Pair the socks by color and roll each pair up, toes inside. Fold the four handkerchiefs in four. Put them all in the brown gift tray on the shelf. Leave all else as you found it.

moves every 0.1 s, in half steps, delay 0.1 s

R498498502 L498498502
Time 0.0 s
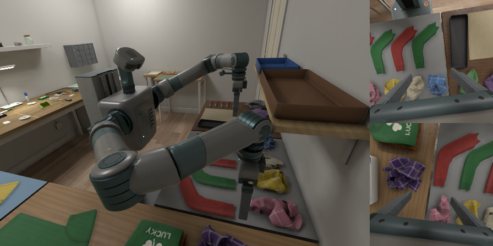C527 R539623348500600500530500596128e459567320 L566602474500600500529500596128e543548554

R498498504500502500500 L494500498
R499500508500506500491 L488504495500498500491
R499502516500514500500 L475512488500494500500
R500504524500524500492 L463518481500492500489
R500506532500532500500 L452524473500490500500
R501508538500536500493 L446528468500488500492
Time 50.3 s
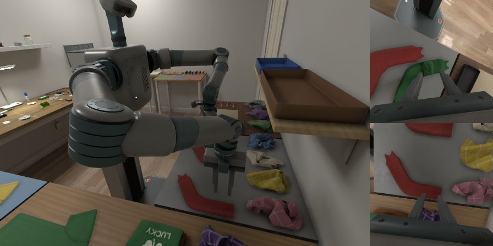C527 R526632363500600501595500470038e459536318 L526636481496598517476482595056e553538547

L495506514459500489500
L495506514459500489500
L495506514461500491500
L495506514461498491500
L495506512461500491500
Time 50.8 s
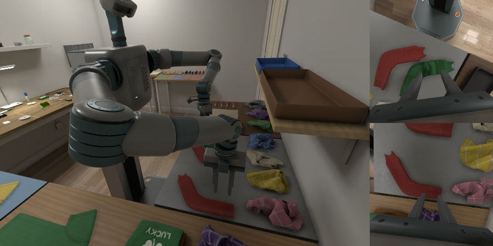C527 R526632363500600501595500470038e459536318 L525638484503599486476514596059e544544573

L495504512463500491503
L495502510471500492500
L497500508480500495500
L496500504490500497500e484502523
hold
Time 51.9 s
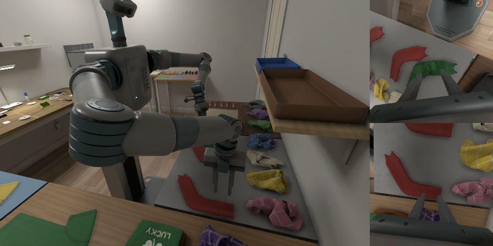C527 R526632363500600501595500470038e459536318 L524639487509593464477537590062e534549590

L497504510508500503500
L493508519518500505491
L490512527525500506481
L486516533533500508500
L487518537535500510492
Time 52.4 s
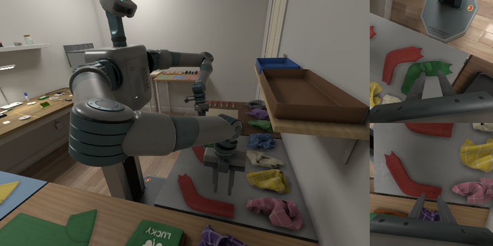C527 R526632363500600501595500470038e459536318 L523641491506597477476524594040e538547584

L486518535535500510500
L488520533533500508500
L490520525525500506500
L493522517516500503500
L495524510508500501500
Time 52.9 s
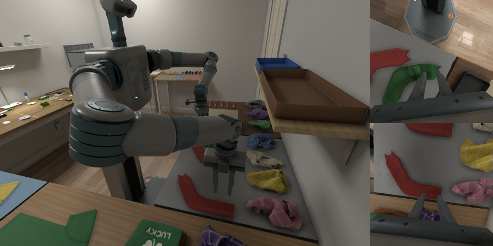C527 R527632363500600501595500470038e459536318 L521646497500600498475502597032e544547574

L496524506504500500497
L498524502
L498522500
L500518500e502508494
L498510500e502502498
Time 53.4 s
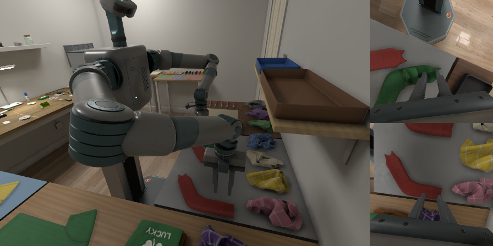C527 R526632363500600501595500470038e459536318 L521651498500600500475500597029e544550572

L498504500e502500496
Le502498498
hold
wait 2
L498502502
L498504502
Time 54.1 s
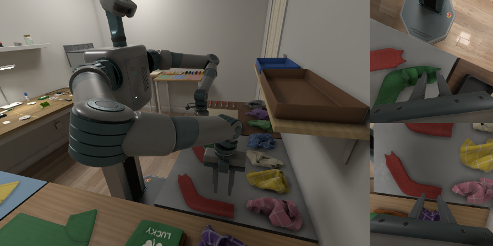C527 R526632363500600501595500470038e459536318 L521652498500600500475500597029e544550571

L498506502
hold
L498504500
L498504500
hold
hold
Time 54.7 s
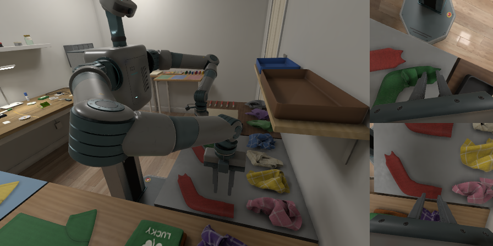C527 R526632363500600501595500470038e459536318 L521653498500600500475500597029e544551571

hold
L500504498500500500490
L501504492500500500490
L503504488500500500490
L503502484500500500491
L503502486500500500497
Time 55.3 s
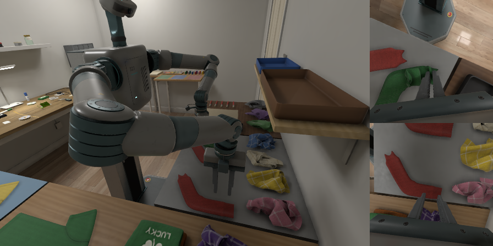C527 R526632363500600501595500470038e459536318 L521653496500600500475500597009e545551570

hold
hold
L498502500500500500503
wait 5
L498500500502500502500
L498496498506500502500
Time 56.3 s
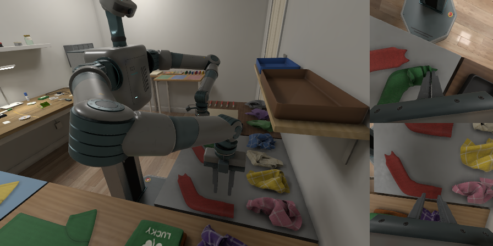C527 R526632363500600501595500470038e459536318 L522653495500600500475500597004e545551568

L498492498508500503500
L500486496512500503500
L500482496516500505500
L502480494524500504500
L501480492530500506500
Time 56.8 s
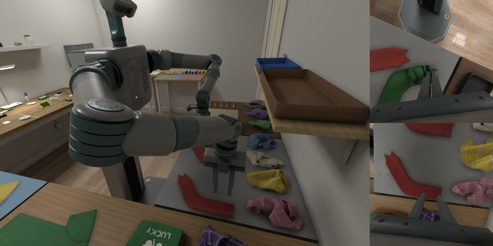C527 R526632363500600501595500470038e459536318 L522651494498600507475493597004e548549563

L501480490535500508500
L501480488535500510500
L501480486535500510500
L503484486537500509500
L503488484537502509500
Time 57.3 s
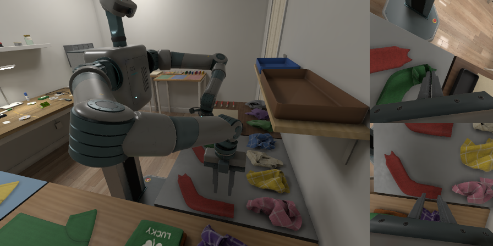C527 R526632363500600501595500470038e459536318 L522647491491594534477465591004e553546538

L503490484537500509500
L503492482535500508500
L503494482533500508500e493512404
L503496482531502508500
L503500484527500506500
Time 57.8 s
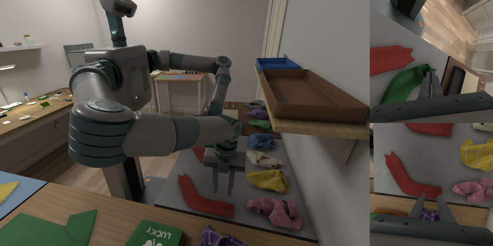C527 R526632363500600501595500470038e459536318 L523645487485580558480440578004e553549517

L503504486522500504500
L503508488520500505500
L503510488518500505500
L503510486516500503500
L501506488512500501500
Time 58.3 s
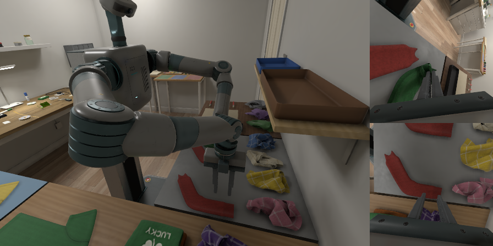C527 R526632363500600501595500470038e459536318 L524647483481568571483427566004e550554504

L500504494508502501500
hold
L500500502
hold
hold
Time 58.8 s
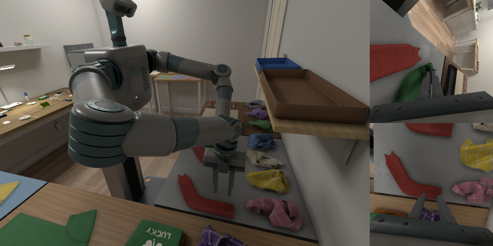C527 R526632363500600501595500470038e459536318 L525648482481564574485423562004e549556501

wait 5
L500498500500500500506
L500496496
L502494494500498500508
L501494492
L501494492498500498504
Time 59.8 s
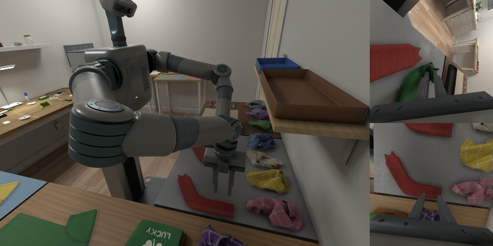C527 R526632363500600501595500470038e459536318 L525647481481564574484423562014e548556500

L501492490
L503490488
L503490486500500500500
L503490484
L505488482
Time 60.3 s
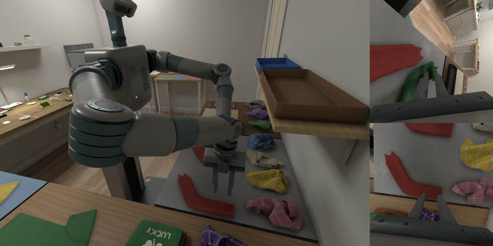C527 R526632363500600501595500470038e459536318 L526645478481565574484424563018e548555498

L505486482500500500506
L503486484494500498500
L501486488488500497507
L500484496477500494500
L500482504469500492507
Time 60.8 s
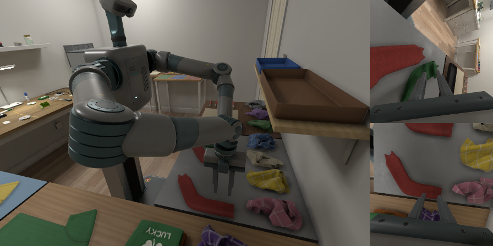C527 R526632363500600501595500470038e459536318 L527643474482567572484426565031e548553497

L499482508463500491500
L497482510459498491507
L497480510459498491500
L497480510459500491507
L497480510459500489500
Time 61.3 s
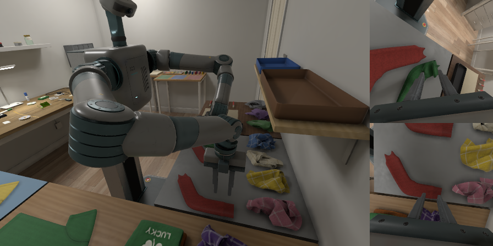C527 R526632363500600501595500470038e459536318 L527639475488586549478450584052e554543519

L495482510459500489504
L495486512457500489500
L495492514457500491500e494492609
L495498516457500491500e488500613
L495502518459500491503e482510612
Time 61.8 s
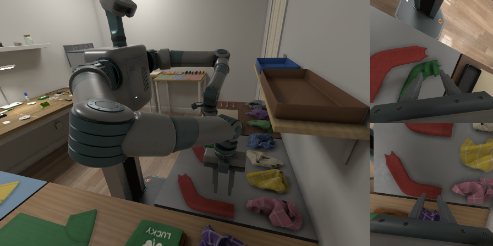C527 R526632363500600501595500470038e459536318 L526636477496598519476481595056e553539542

L493506519459500491500e476518618
L493506519459500491500
L493506519459500491500
L493506519459500489500
L493506519459500489500
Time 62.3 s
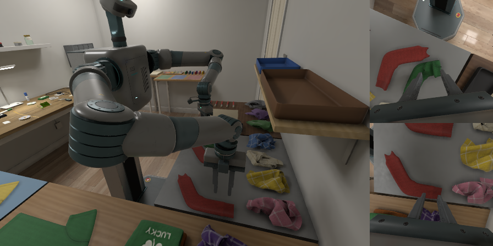C527 R526632363500600501595500470038e459536318 L525637481503599487475513596059e546544569

L495504516461500491503
L495502512469500492500
L497500508480500495500
L496500504
L498500502496500498500
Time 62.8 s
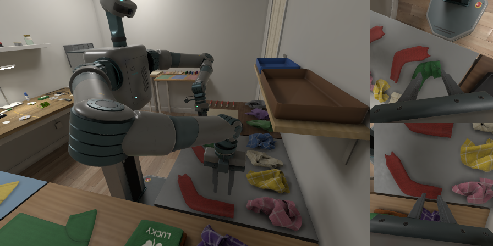C527 R526632363500600501595500470038e459536318 L524638484509593464477537590062e536550587

hold
hold
hold
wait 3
L500498500
L500500498
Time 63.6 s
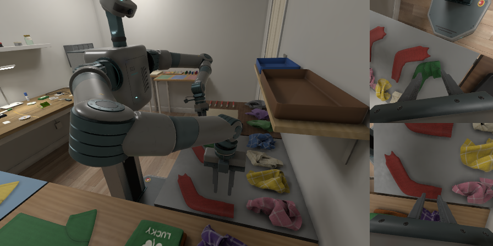C527 R526632363500600501595500470038e459536318 L524639484510593463477538590062e535550588

hold
hold
hold
L498504502502500502497
L496510504506500502500
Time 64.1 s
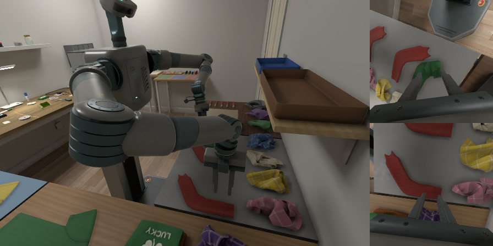C527 R526632363500600501595500470038e459536318 L524639484509593464477538590059e536551587

L497522508514500503491
L495532508520500505487e531498452
L495536508521500507500
L496534504516500505500
L496528502510500503500
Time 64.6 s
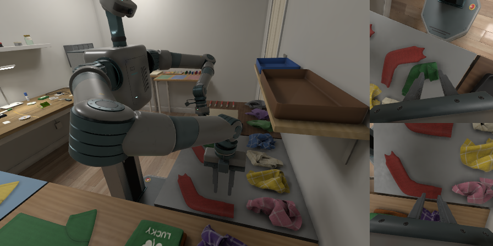C527 R527632363500600501595500470038e459536318 L524646485506597475476525594046e540551579

L498524500508500501500
L498522500
L500520498
L500514498502500500500
L500508498
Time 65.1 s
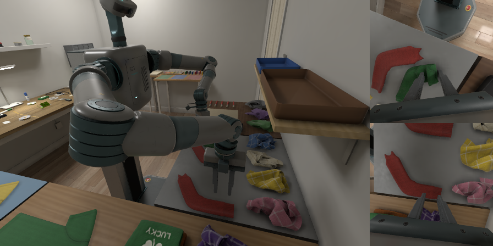C527 R526632363500600501595500470038e459536318 L524651485505598479476522595046e542554575

hold
L498502500
hold
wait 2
L498498500502498500496
L498498498502498500490
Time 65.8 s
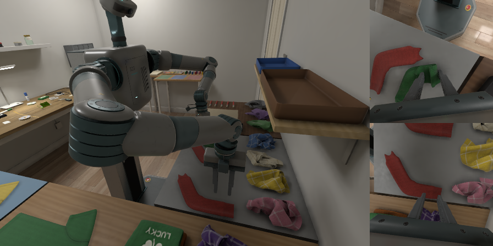C527 R526632363500600501595500470038e459536318 L524652485505598480476521595046e542555574

L500498496502500502500
L500498496502500502494
L502500496504500500500
L500500496504500500496
hold
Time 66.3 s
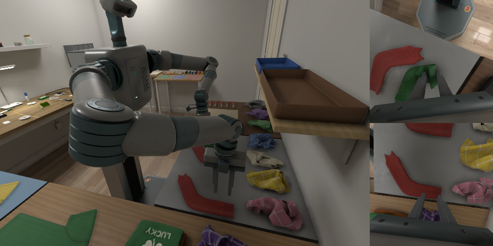C527 R526632363500600501595500470038e459536318 L524652484505598482475519595026e543554571

L500498498502500500500
hold
hold
hold
hold
hold
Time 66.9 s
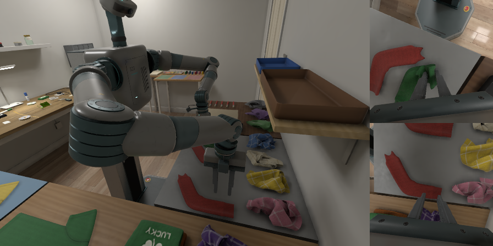C527 R526632363500600501595500470038e459536318 L524652483505598483475517595026e544554570

L498498500504500502500
L498498500508500503497
L498496498516500505500
L500496498522500504500
L500496498527502506500
L500496500529502508497
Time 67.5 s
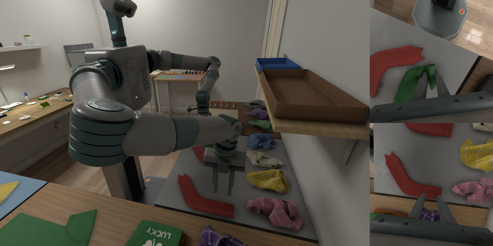C527 R526632363500600501595500470038e459536318 L524651483502600493475507597023e548552561

L500494500531500508500
L498494498533500508500e524480410
L498494498533500508500
L500492496533500508496
L500494498531500508500
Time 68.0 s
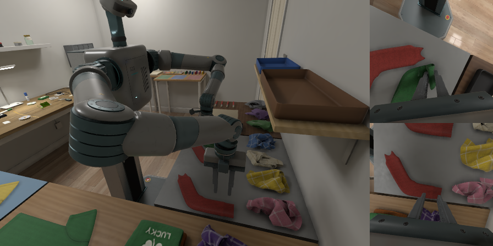C527 R526632363500600501595500470038e459536318 L525650482495598517476482595016e553549542

L500492496531500508500
L500492498531500508500
L500492496531500508500
L500492496531500508500
L500494494531498508497
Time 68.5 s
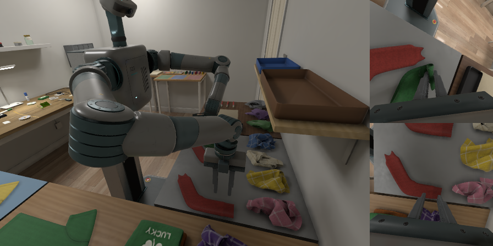C527 R526632363500600501595500470038e459536318 L525649481489591540478459588016e553549525

L500492494531498508500
L500492494531498508500
L500492494531498508500
L502494494531498508500
L502496494531496508500
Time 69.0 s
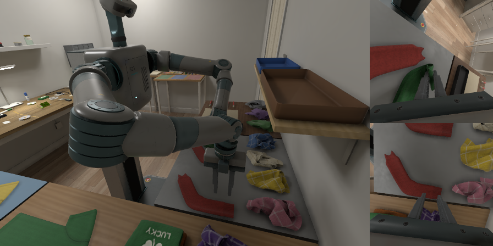C527 R526632363500600501595500470038e459536318 L525648479483578560480437575013e551553510

L501496492531496508500
L501496492529496508500
L501496492527498506500
L502496494520498505500
L498498496514498503500
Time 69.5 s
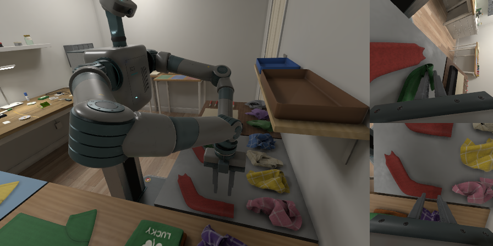C527 R526632363500600501595500470038e459536318 L526647477476563574482422560013e547558499

hold
hold
hold
L500500502500500500500
hold
hold
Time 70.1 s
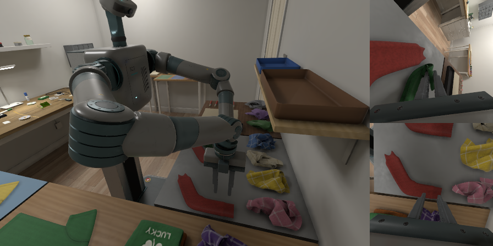C527 R526632363500600501595500470038e459536318 L526647477475557578483418555013e546560495

L498498500
L500496500500500500503
L500496498
L502496496500500500504
L500496494
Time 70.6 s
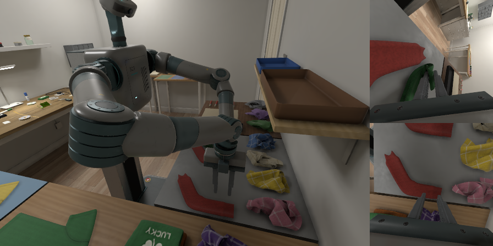C527 R526632363500600501595500470038e459536318 L526647476475557578483418554020e545560494

L500494494
R498496504500500498500 L502494494
R496496504502500498505 L503492492500500498503
R494496506506498498500 L503492488
R493496509508498497504 L503490486
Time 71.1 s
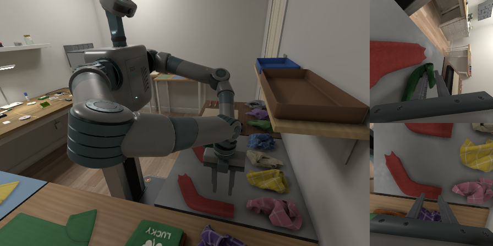C527 R526632363501600502595500470043e458536317 L527646474475557578482418554023e545560492

R491496509510500497500 L505490484
R491496511510500497505 L505488484498502500503
R491496513512500495500 L505488486496504500500
R487496521516498495507 L503486492490510501506
R482496527522496494500 L500486498482516499500
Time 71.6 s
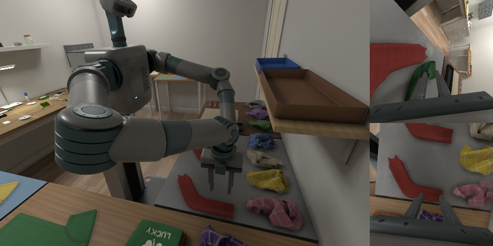C527 R524631365504599511596500471059e453538315 L528643470477559577484419557032e544558490

R480496533526496492508 L498484502474520498508
R478496536529496492500 L498484504470524498500
R477498540529496492508 L498482506468524498507
R477498540531496492500 L496482506468526500500e521454547
R477498540529496492508 L496482506468526500508
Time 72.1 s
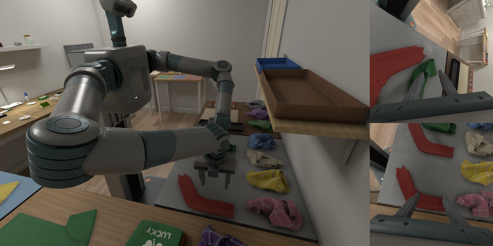C527 R520631373509594532597500474075e443542312 L528640470491575565495434575047e549548500

R477498540529496492500 L498482506468526500500
R477498540529494492508 L496482506468526498507
R477498542531494492500 L498482506468526498500
R479498540531496492508 L497484508468526498507
R479498538529496492500 L497484508470526500500
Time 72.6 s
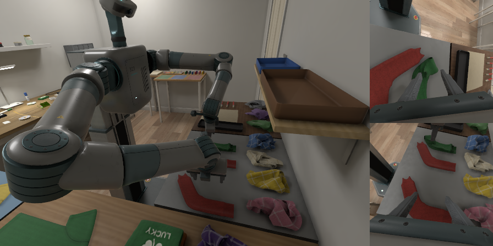C527 R515631381512585551597500478099e436546310 L528637471502588548509452587069e553541510

R478500536528498494504 L497488508472528502503
R480500535528500494500 L497492508476532502500
R480504533526502494503 L497498510480536501500
R480504530524502492500 L495502512482536501500
R480504530522502492503 L497504514484538501504
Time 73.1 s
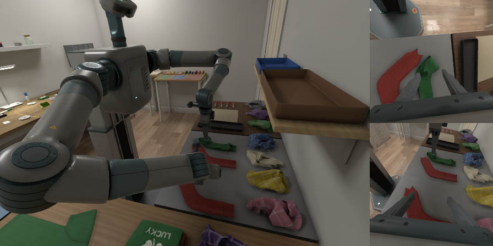C527 R511632388516571569598499478106e428552309 L527635473511596526534471589072e554537525

R482504529524502492500 L497506514484538503500
R482504531524504494503 L497506514484538503500
R482506529524504494500 L497506512484538503500
R482504529522504494503 L495506512484538501504e498494554
R482504529522502494500 L495506512484538501500
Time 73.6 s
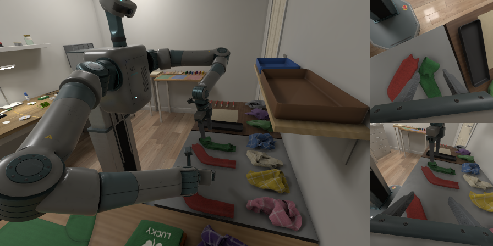C527 R507633395521557580597499475115e422558310 L527637475515598510560483578080e554537537

R482504531524502494503 L495506514484538501500
R482504531524502494500e488530507 L497506514484538501500
R482504531524504492503 L497506514484538501504
R482504529522504492500 L497504512484538501500
R480504530522504494503 L497506512484538503500
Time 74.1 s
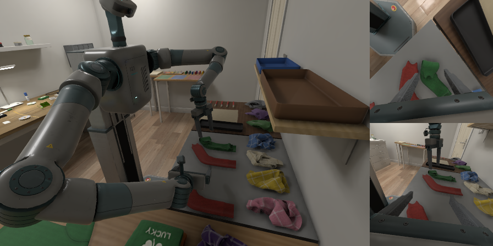C527 R504634400525542587596499473121e420563311 L526638478515599495579491561084e553537548

R480504530522502494500 L495504512484538503500
R482504529524502494503 L497504514484538501503
R484504529522502494500 L497504512484536501500
R486504523518502495500 L497504510486530501500
R487502519514502495500 L497504508490522501500
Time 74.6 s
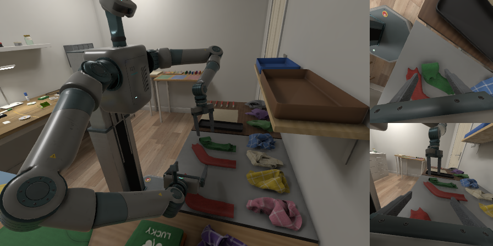C527 R499636407528525593596500471127e416573314 L525640480509597479594499535087e548537565

L498502506494514500500e490504531
hold
R498498502502500500500
hold
hold
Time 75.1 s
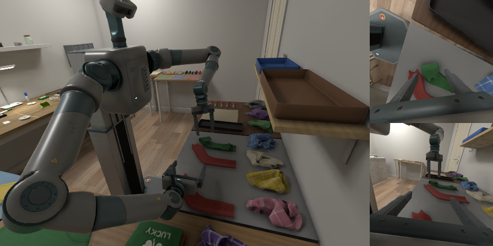C527 R499636408529521593596500471127e415576315 L525640481508597476596500529087e547537569

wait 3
L498498502
hold
hold
L498500500496500498500
L500502498490500497500
L499506492480500495500
L501510486471500492496e465558565
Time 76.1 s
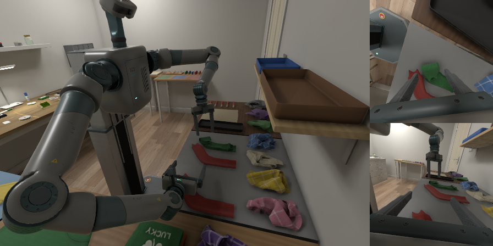C527 R499636408529521594596500471127e415576315 L525640481509596472596500529087e545540572

L501512482465500490500e453572578
L501514482461502489494e440582587
L503514482461502489500e434584583
L503514482461500489500e429582577
L503512484467500490500e436572561
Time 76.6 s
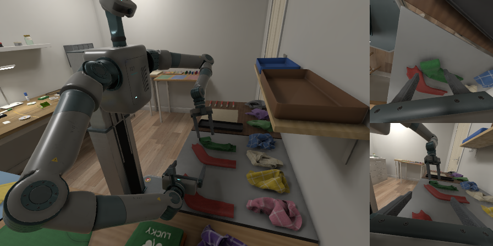C527 R499636408529521594596500471127e415575315 L526643477514586451596500528081e536553586

L501512488473500492500e447558546
L501512492479500493500e460544529
L500512494486500495500e469534520
L500510494488500497500e471534514
L500510496492500497500e469538516
